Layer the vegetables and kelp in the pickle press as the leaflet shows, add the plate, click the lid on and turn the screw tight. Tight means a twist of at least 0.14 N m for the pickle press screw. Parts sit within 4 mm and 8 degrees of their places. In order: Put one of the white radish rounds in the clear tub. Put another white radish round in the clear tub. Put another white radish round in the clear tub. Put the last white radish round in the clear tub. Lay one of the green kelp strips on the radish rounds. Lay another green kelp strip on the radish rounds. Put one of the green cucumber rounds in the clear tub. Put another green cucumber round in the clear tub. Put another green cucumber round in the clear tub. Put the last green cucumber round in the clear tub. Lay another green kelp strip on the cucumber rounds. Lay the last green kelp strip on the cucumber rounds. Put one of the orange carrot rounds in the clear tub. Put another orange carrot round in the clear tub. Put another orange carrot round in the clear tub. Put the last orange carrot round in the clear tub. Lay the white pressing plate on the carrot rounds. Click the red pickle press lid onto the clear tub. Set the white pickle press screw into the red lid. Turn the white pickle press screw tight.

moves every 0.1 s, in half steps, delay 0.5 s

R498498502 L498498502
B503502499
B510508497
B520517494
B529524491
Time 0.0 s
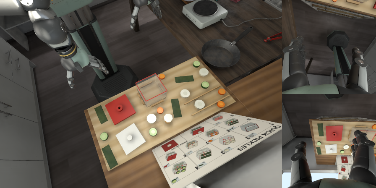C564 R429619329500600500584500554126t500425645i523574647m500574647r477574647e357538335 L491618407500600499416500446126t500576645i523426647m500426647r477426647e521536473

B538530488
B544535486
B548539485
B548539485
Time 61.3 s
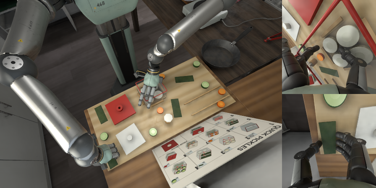C564 R438682255501600500586500552033t500474645i523524647m500525647r477525646e399574310 L491678332484587454528548583052t500536645i523398629m500466647r477398629e568589396

R505468510500496502500 L502466504
R514444523498488504500t500504499 L504436504e502458494
R525424540496480504500 L509414509502500498500e507438493
R534418553496474506500r500498500e496436504 L527404516508500497500e512428503
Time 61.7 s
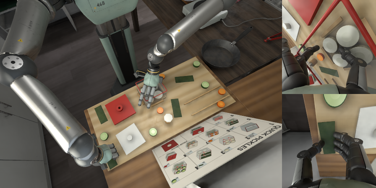C564 R438682255500600500585500552023t500479645i523520647m500520647r477520647e399574310 L491678332484587454528548583052t500536645i523398629m500466647r477398629e568589396

R541422562495470508500 L546406526515500493500e519424512
R546430568493466509500 L569422534521498492500e522430524
R550440572493464509500 L585444541527498490500e523442534
R554456579491460507500 L593468546531500491500e523452538
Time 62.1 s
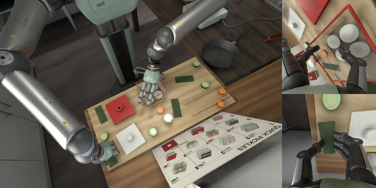C564 R441672260499600498581502559023t500479645i523520647m500520646r477520646e396566310 L492666333484588454528548583052t500536645i523398629m500466647r477398629e570581395

R555478583489458507500 L594488548531500491500e517448536
R557490585489456507500 L594494546531500491500e511442531
R557496585490456505500 L591496546531500491500e500438520
R557500587490454503500 L579498541527500490500e495446512
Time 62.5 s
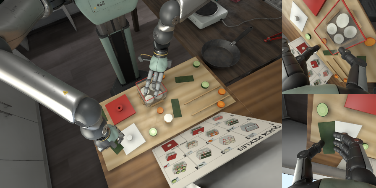C564 R451656273494600492563510577023t500479645i523520647m500520646r477520647e397553311 L506649339489594467530535589052t500536645i523398629m500466647r477398629e575566401

R557500587488454503500 L564500531521500492500e492462503
R555498585488456501500 L537504519512500495500e492478497
R557498585488456501500 L515506509506500497500e491486491
R555500585488456499500 L504504504e493494491
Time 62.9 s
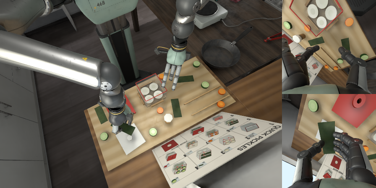C564 R464654291493598482534520592023t500479645i523520647m500520646r477520647e405548313 L527648350495599489532512594052t500536645i523398629m500466647r477398629e578554408

R553500585486456497500 Le497500494
R553498585486456497500
R553498583488458497500
R545500568490464497500
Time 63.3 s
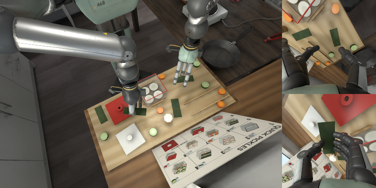C564 R477654309500596471501529596023t500479645i523520647m500520646r477520647e418545316 L536649354500600500532501595052t500536645i523398629m500466647r477398629e577547409

R534500553492472495500
R517504532496484496500
R505506512500492498500
R498504504
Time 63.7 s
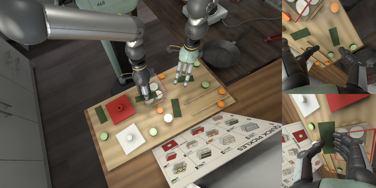C564 R490654327512592464471538588023t500479645i523520647m500520646r477520647e432544321 L537649354500600500532500595052t500536645i523398629m500466647r477398629e576547409

R498502502500500500500
hold
hold
hold
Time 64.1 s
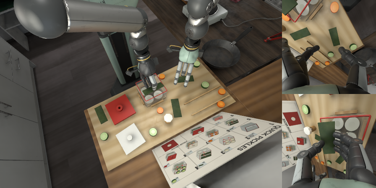C564 R495655335519591463460542581023t500479645i523520647m500520646r477520647e438545324 L537649354500600500532500595052t500536645i523398629m500466647r477398629e576547409

hold
hold
hold
R496498500 L496498500
